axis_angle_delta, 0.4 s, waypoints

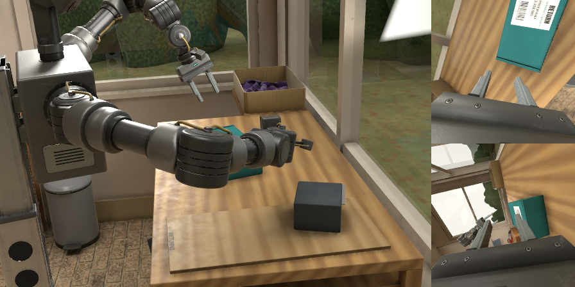R 561 -209 172, 26 94 -22, -5 -21 -98, 50. L 521 155 192, 35 -20 -91, -93 -3 -36, 50. Base. Camera 5 -1458 697, 29 88 -37, 94 -33 -6

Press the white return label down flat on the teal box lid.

right position: -0.1 0.1 0.1; rotation: -0.80 -0.59 0.08 0.1
left position: -0.1 0.3 0.0; rotation: 0.10 -0.88 0.47 0.1
base: 0.0 0.0 0.0
